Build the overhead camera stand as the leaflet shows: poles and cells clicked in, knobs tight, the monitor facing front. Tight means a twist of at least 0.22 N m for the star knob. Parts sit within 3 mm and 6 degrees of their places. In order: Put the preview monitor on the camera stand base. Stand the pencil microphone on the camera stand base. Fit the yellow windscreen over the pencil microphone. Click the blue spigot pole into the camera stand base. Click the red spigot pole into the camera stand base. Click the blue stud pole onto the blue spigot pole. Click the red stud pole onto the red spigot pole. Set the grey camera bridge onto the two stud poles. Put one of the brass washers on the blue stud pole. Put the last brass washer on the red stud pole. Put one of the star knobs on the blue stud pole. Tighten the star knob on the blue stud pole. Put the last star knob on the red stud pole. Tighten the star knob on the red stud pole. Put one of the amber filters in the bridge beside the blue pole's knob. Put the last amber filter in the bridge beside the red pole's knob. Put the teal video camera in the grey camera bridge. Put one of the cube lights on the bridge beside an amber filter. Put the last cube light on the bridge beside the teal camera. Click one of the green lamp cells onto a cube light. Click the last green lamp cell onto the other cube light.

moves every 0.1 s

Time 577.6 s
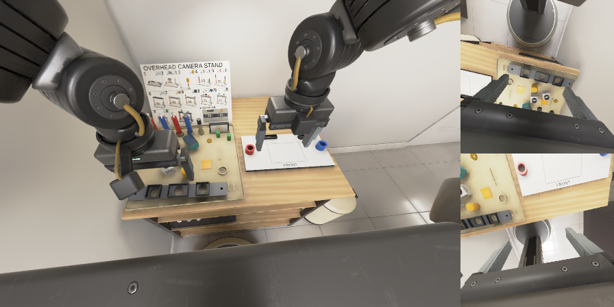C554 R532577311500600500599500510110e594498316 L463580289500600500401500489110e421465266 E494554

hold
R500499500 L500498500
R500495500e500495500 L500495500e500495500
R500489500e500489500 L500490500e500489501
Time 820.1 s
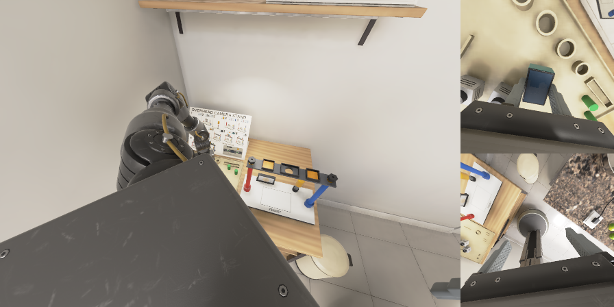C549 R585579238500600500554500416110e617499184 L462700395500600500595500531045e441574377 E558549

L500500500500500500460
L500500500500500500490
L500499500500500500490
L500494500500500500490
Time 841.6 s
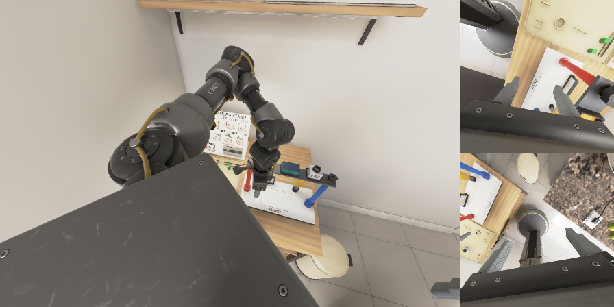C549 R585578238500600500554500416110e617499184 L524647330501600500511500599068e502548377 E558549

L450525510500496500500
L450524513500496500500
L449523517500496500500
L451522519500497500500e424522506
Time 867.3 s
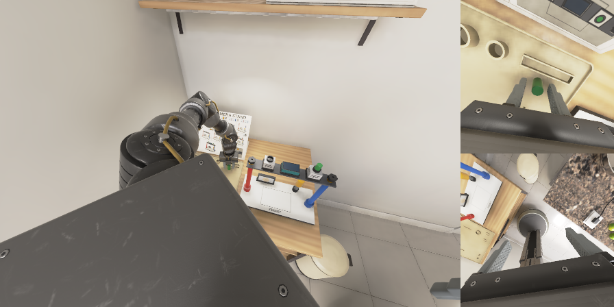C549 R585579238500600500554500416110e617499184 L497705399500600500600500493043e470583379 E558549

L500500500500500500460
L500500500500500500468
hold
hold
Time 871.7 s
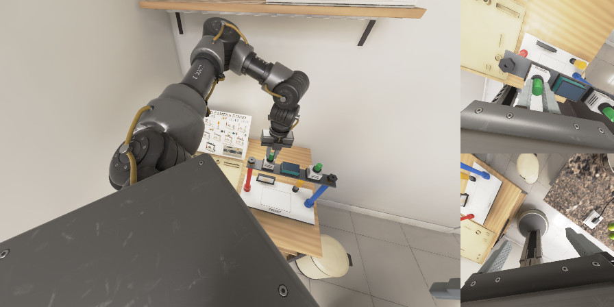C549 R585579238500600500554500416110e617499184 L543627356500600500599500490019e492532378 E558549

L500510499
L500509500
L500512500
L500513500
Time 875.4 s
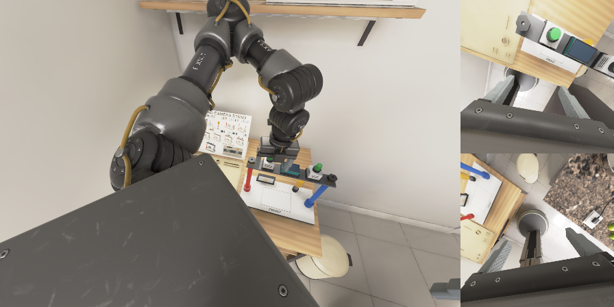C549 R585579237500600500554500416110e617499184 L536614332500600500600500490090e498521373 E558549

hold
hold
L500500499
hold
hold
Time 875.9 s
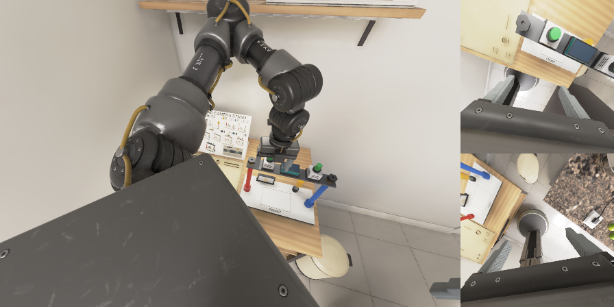C549 R585579238500600500554500416110e617499185 L536614332500600500600500490090e498521373 E558549

hold
hold
hold
hold
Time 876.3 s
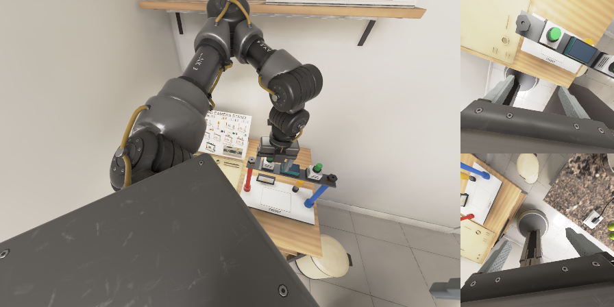C549 R585579238500600500554500416110e617499184 L536614332500600500599500490090e498521373 E558549

hold
hold
hold
hold
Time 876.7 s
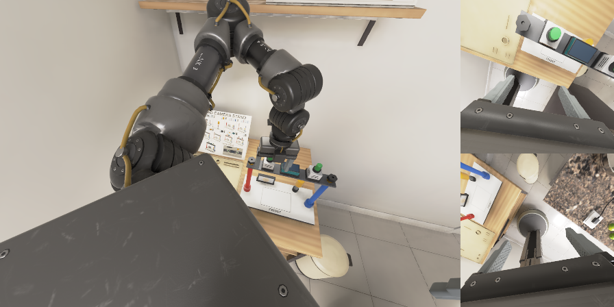C549 R585579238500600500554500416110e617499185 L536614332500600500599500490090e498521373 E558549

done
